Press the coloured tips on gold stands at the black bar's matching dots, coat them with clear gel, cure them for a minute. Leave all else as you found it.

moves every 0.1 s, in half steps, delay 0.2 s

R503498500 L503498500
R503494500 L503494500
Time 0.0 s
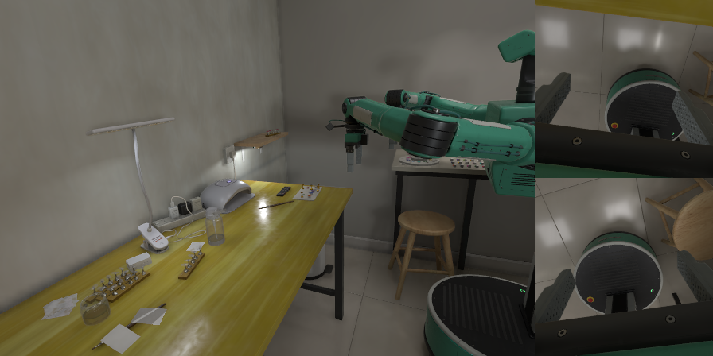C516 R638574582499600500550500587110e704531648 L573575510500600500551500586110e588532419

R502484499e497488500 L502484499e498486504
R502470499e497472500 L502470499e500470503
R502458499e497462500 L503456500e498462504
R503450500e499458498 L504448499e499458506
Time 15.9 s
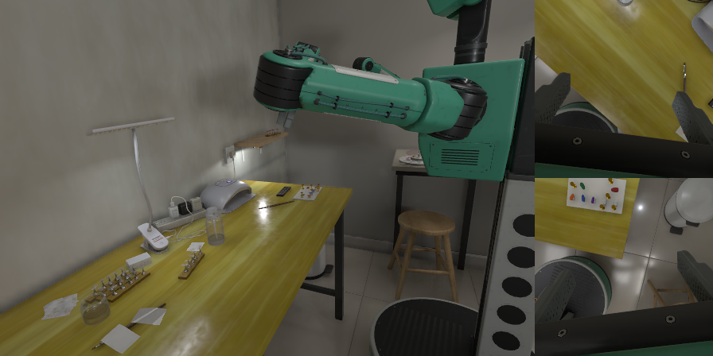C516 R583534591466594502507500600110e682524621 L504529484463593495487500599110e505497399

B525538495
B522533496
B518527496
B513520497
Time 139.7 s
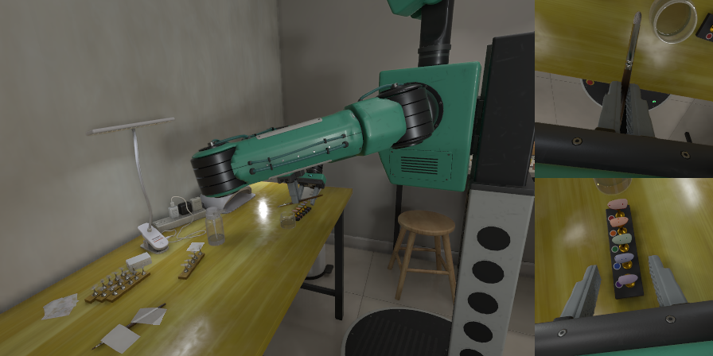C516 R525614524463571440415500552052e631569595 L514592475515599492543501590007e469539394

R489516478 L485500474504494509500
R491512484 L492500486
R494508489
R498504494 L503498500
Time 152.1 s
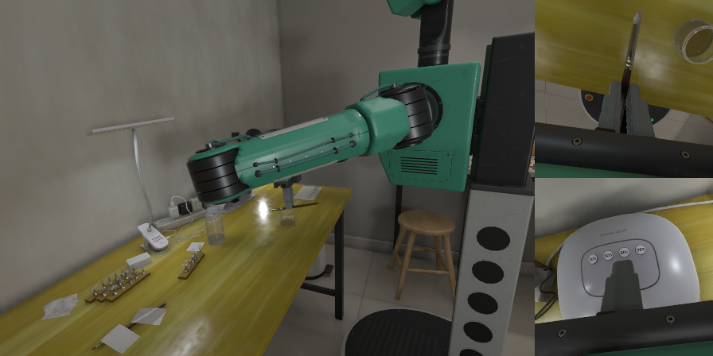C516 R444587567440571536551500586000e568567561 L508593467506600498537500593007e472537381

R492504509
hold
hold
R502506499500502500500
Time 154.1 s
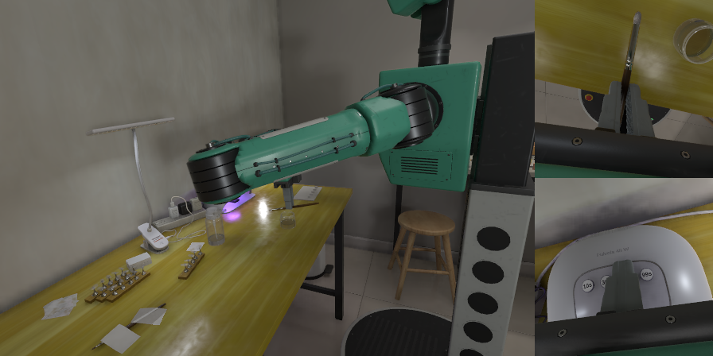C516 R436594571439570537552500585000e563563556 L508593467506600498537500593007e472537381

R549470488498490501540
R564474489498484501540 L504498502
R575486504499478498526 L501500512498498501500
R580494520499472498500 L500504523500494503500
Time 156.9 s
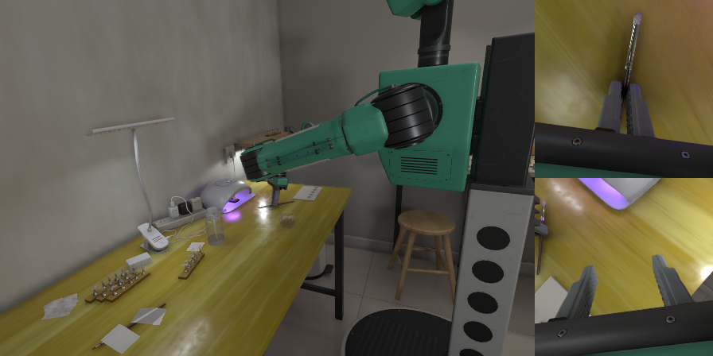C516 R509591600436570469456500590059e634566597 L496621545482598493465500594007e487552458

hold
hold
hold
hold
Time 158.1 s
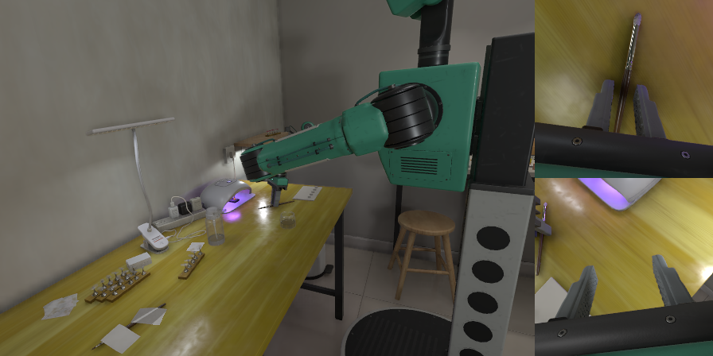C516 R508591600436570469456500590059e634567597 L496621545482598493465500594022e487552458

L501468492502504499500
L504458485500512497540
L506450475500520497540
L509444468501528494540e473468470
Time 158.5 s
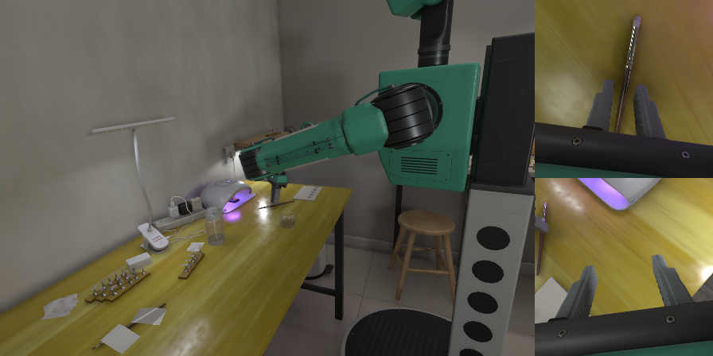C516 R508591600436570469456500590059e634567597 L496616544482598494467500595023e485550456

L509440466501532494534
L510442463501532494500
L512448459500532493500
L514456455500534493500
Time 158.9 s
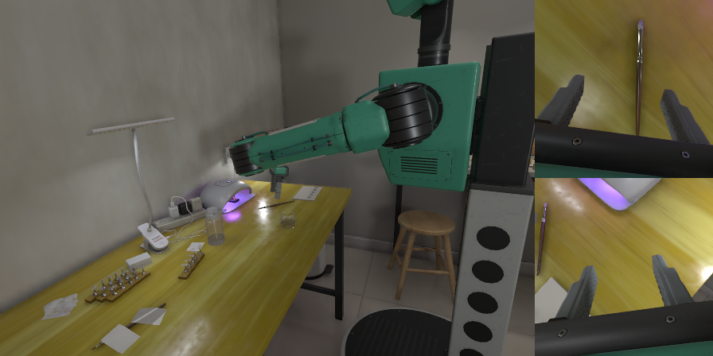C516 R508591600436570469456500590059e634566597 L498604538485599498489500599088e479543448

L515470446500534493500
L518486437498532494500
L517496432498532494500
L518498431498534494500e482494443
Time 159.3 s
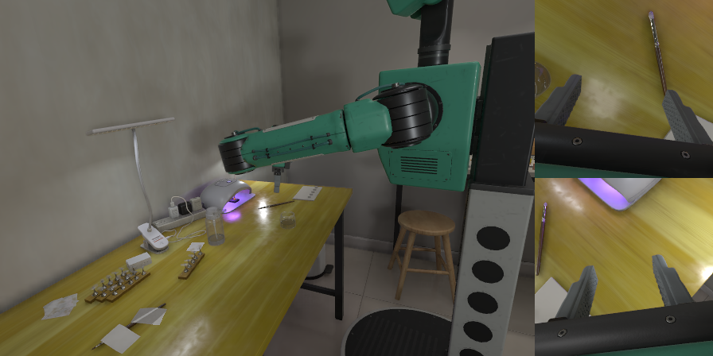C516 R508591600436570469456500590059e634566597 L500597529489599501511500599088e475540440

L518498431496532495500
L518500431496532495500
L520500430497534492500
L520498430497534492500
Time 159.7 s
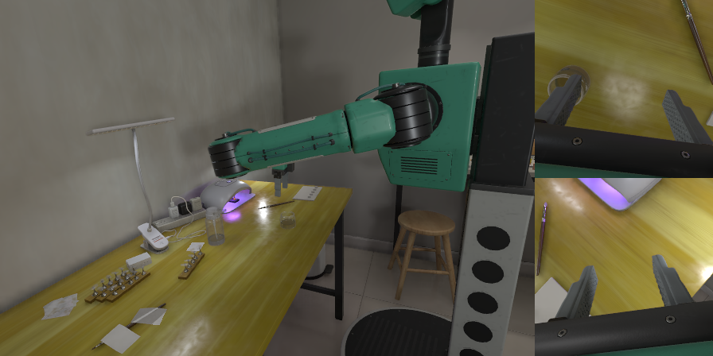C516 R508591600436570469456500590059e634567597 L505596512493600502539501592088e470539424

L520500433496532495500
L518502437496530495500
L513504448496526495500
L511504462498520497500
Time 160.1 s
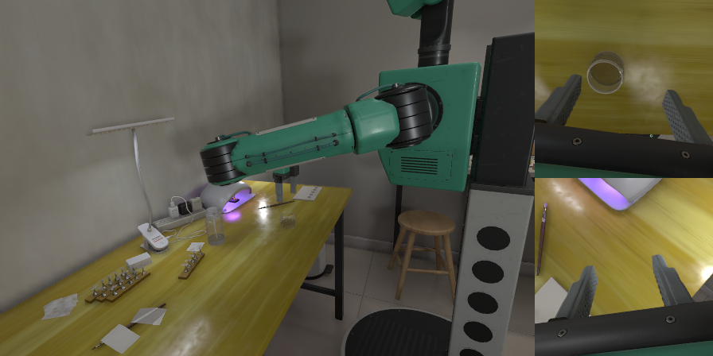C516 R508591600436570469456500590059e634566597 L508596499497600502559500581088e469539414

L506504478499512498500
hold
hold
hold
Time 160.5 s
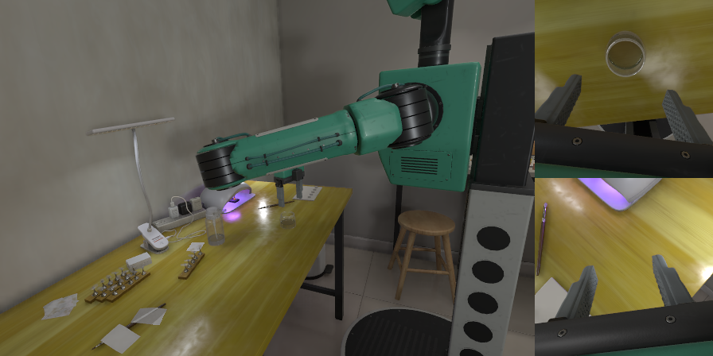C516 R508591599436570469456500590059e634567597 L510597491500600500571500571088e469540407

hold
L497512502500500500494
L490528507e503506510
L488542511
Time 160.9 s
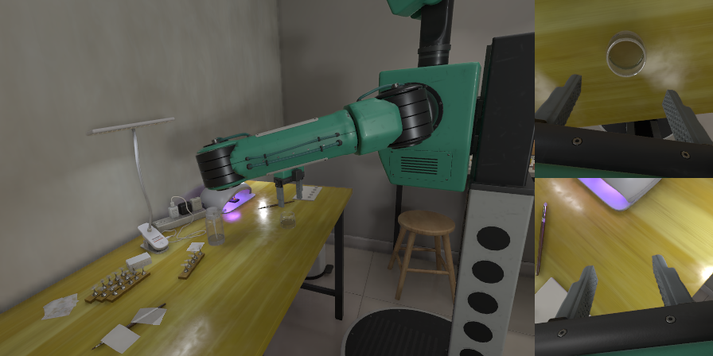C516 R508591600436570469456500590059e634566597 L510598491500600500571500571085e469540407

L487550512
L490554507
L495552504
L498542501
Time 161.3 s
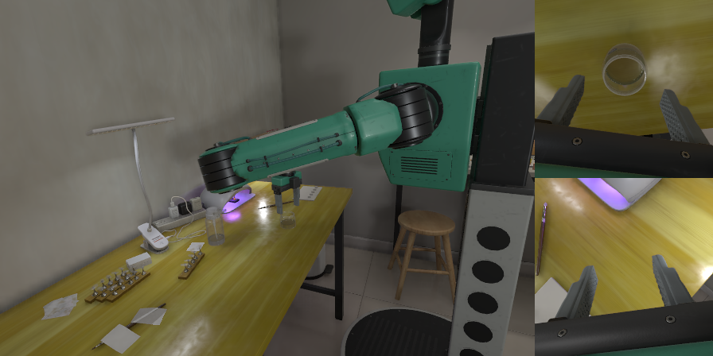C516 R508591600436570469456500590059e634566597 L507608493500600500571500571082e470544409

L500532500
L502518499
L502508499
hold
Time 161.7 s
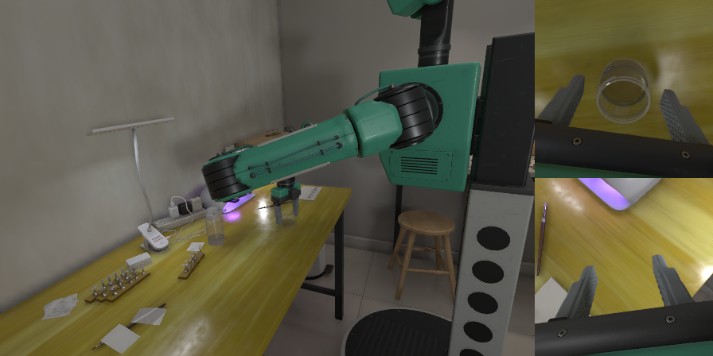C516 R508591600436570469456500590059e634566597 L507617494500600500571500571082e471548409

L500498497
L500498497500500500460
L500498497500500500460
L502498499500500500460
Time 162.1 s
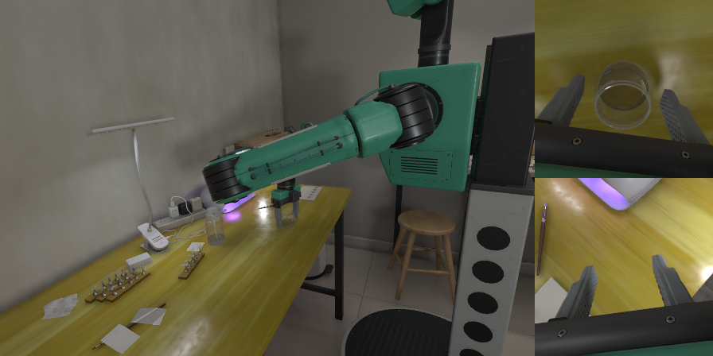C516 R508591600436570469456500590059e634566597 L507617494500600500571500571082e471549409

L502498499500500500490
L502498499500500500490
L500498497500500500490
hold
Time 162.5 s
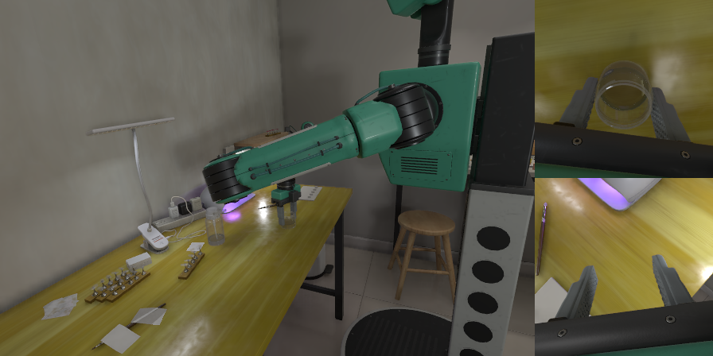C516 R508591600436570469456500590059e634566597 L507617494500600500571500571055e471549409

hold
hold
hold
hold
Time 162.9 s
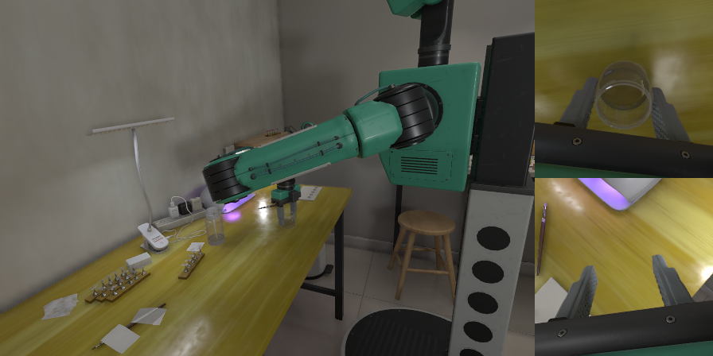C516 R508591600436570469456500590059e634566597 L507617494500600500571500571055e471549409

L500484497
L497468492
L488454484
L478444471500502500500e490462467
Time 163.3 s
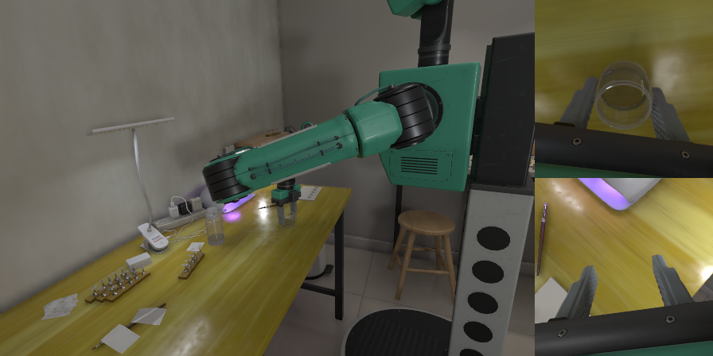C516 R508591600436570469456500590059e634566597 L507616494500600500571500571055e471548409

L468450454
L458462441500502500500
L451480432500504500500
L449494426
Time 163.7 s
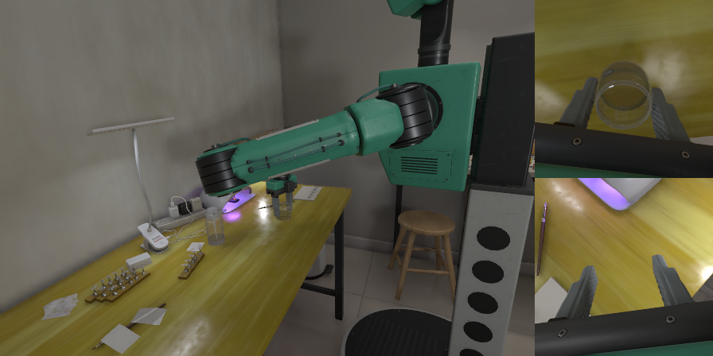C516 R508591600436570469456500590059e634566597 L501605486500600500571500570055e469540396

L444500422498502501500
L444498422498502501500e518476417
L446498425500502500500
L446498425500504500500
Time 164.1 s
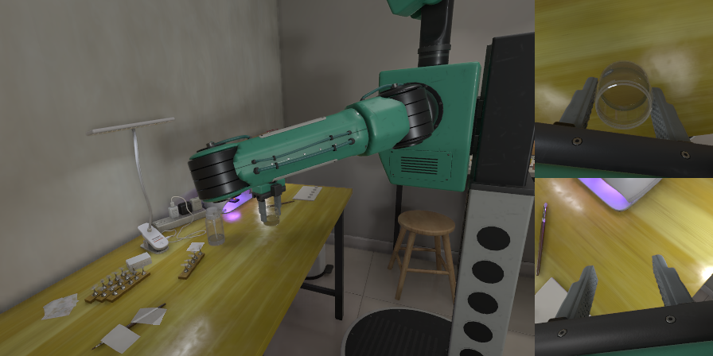C516 R508591599436570469456500590059e634567597 L489604470500600500573500568055e473535377

L447498422
L447498422498502501500
L446500425500502500500
L443498428500502500500
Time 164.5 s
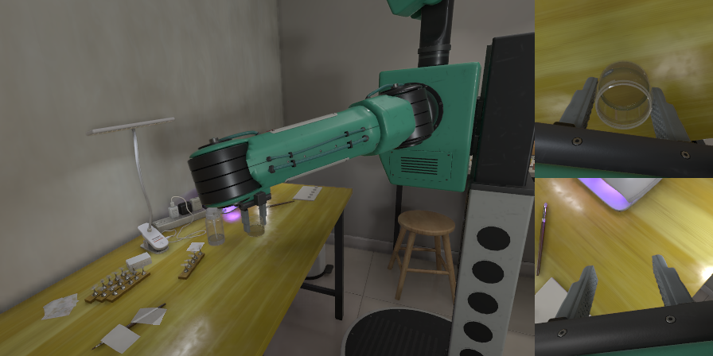C516 R508591599436570469456500590059e634567597 L478603455500600500574500567055e478533363

L438498434498502501500
L433498440498502501500
L428498447500504500500e513488480
L424498449e509488486
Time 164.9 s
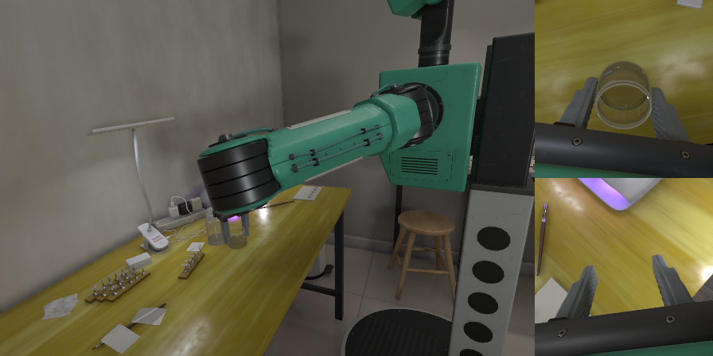C516 R508591599436570469456500590059e634567597 L465604439500600500576500566055e485530350

L421496452498502501500e504496495
L421498452498502501500e500500500
L422498453e498496501
L422498453501502502500
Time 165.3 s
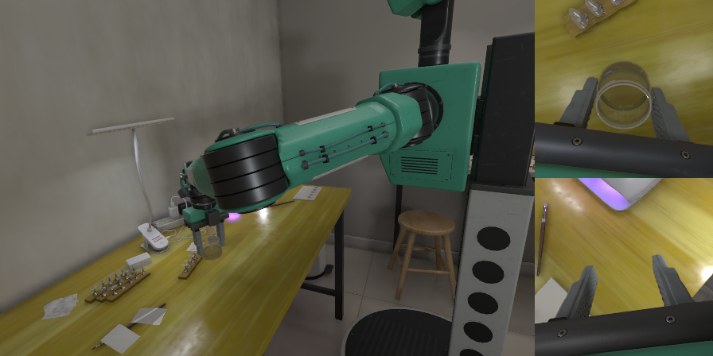C516 R508591599436571469456500590059e634566597 L445604427500600500577500564055e488527346

L421496454501504502500
L422496453498504501500
L420496453
L422498453498502501500
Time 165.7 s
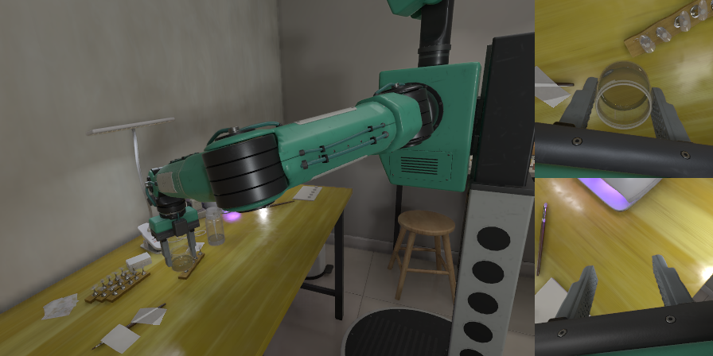C516 R508591599436571469456500590059e634566597 L427604416500600500579500562055e487527347

L424498455500504500500
L424496455
L424496455498502501500
R503498500 L422500453498502501500e471506552
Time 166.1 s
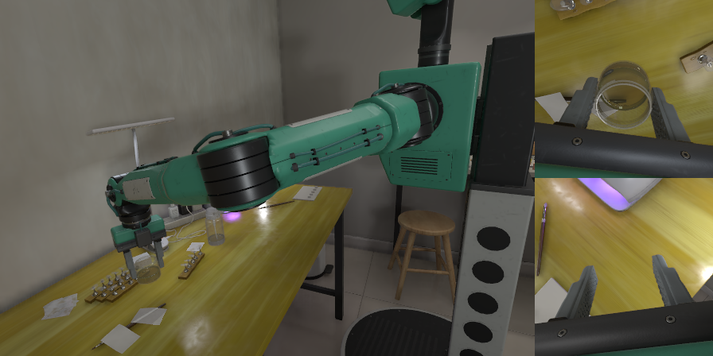C516 R508591599436571469456500590059e634566597 L409604406501600500580499560055e483529353

L428512457500502503500e472510556
L437522462500502503500e470520563
L454536472498502501500e477526562
L471544482498502501500e478530557
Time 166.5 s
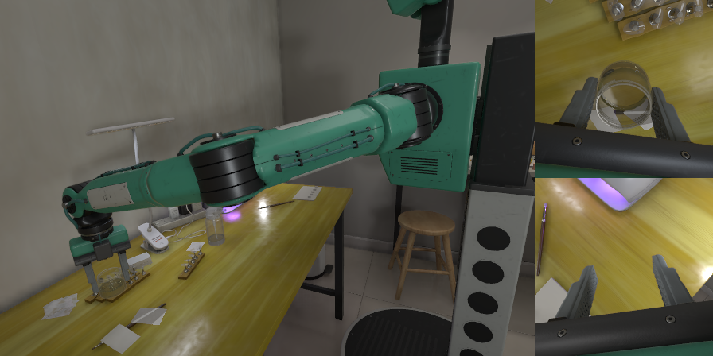C516 R508591599436571469456500590059e634566597 L394605397500600500581499559055e478531361

L487536492
L498522497
L502508499
hold
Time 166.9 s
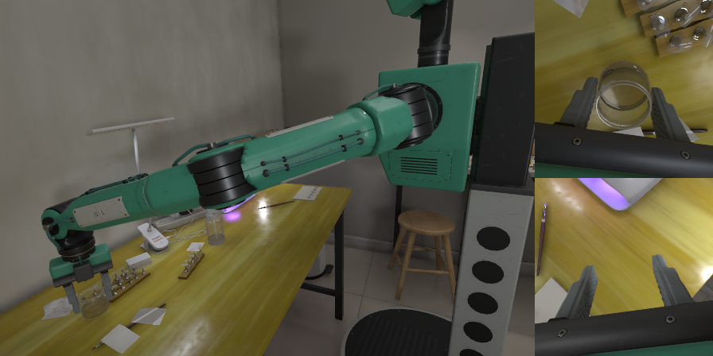C516 R508591599436571469456500590059e634566597 L386615392500600500582500558055e474536372

hold
hold
hold
L505496504
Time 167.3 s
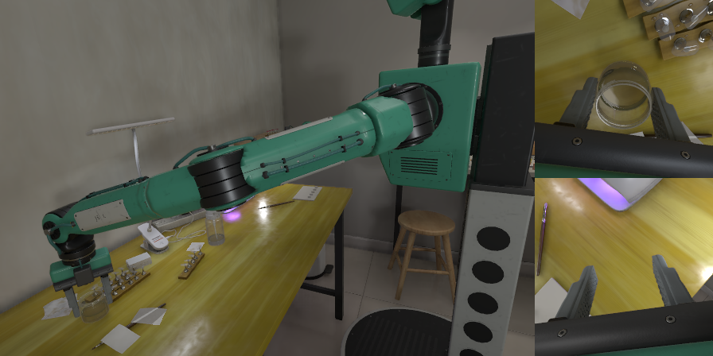C516 R508591599436571469456500590059e634566597 L386616392500600500582500558055e474537372

hold
L504494502
hold
L503496500
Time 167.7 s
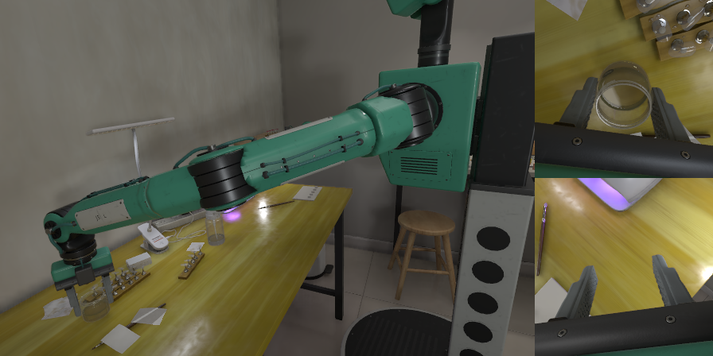C516 R508591599436571469456500590059e634566597 L386615393500600500582500558055e475537372

hold
L503498500
L503500500
L503504500
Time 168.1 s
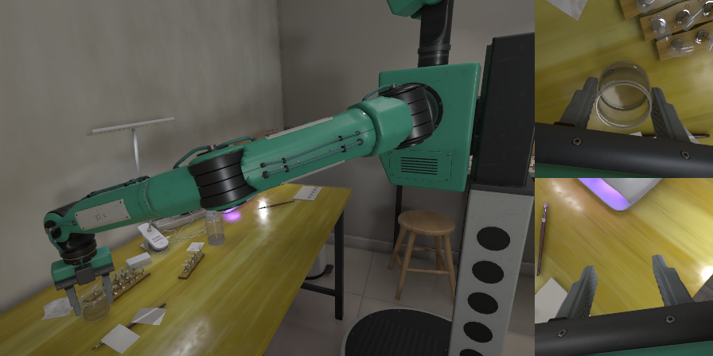C516 R508591599436571469456500590059e634566597 L386615393500600500582500558055e474537372

L503506500
L504506502
L504504502
L504504499
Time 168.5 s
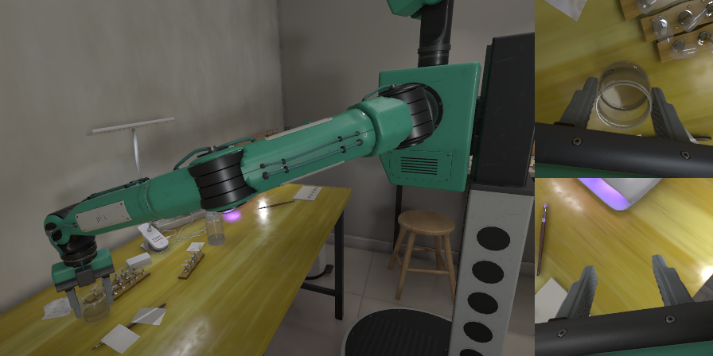C516 R508591599436571469456500590059e634566597 L386617393500600500582500558055e474537372

L504506499
L503496500
hold
hold
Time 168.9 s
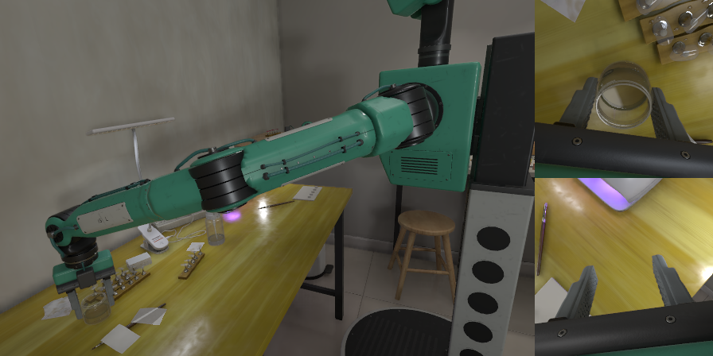C516 R508590599436570469456500590059e634566597 L386618393499600500581500558055e474538372

hold
hold
hold
L504496499500500500521
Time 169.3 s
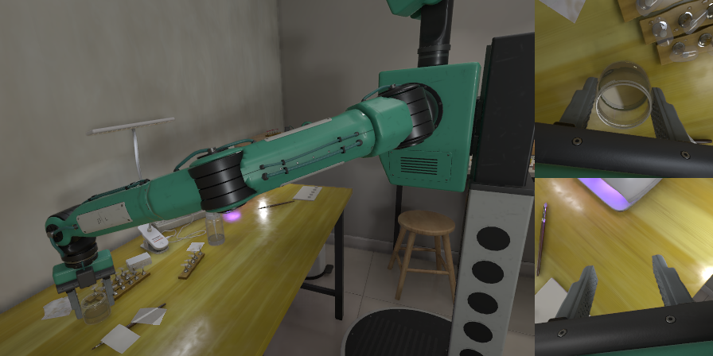C516 R508591599436571469456500590059e634566597 L386618393500600500582500558055e474538373

hold
hold
hold
hold
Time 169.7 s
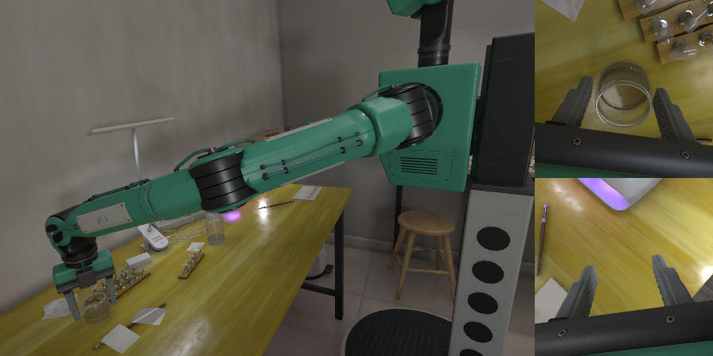C516 R508591599436571469456500590059e634566597 L386618393500600500582500558075e474538372

hold
L503482500
L503464500
L506446498
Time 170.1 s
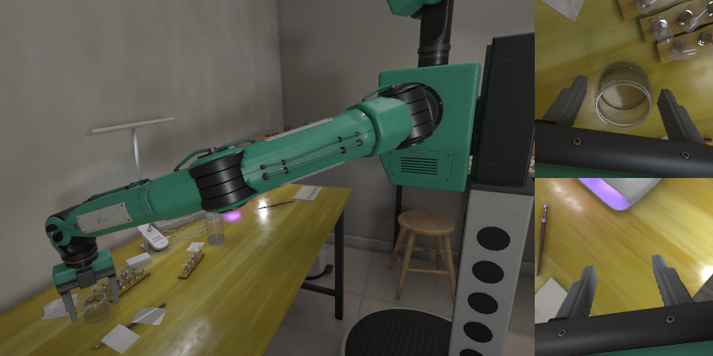C516 R508591599436571469456500590059e634566597 L386618393500600500582500558076e474538372

L508430494
L518420487
L525416484
L527426482
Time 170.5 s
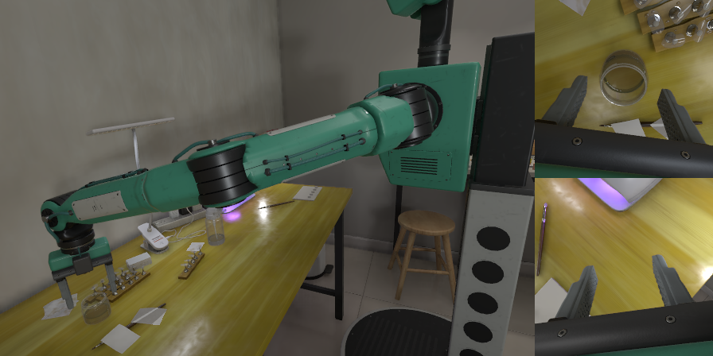C516 R508591599436571469456500590059e634566597 L387605392500600500582500558076e477531365

L525442486
L514466492
hold
hold
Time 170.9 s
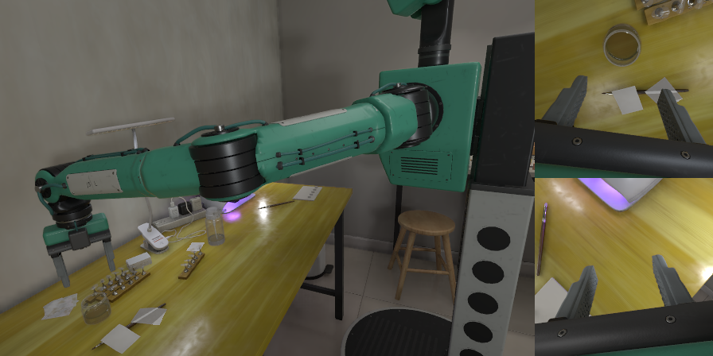C516 R508591599436571469456500590059e634566597 L392590389500600500582501558076e480527357

hold
hold
hold
hold
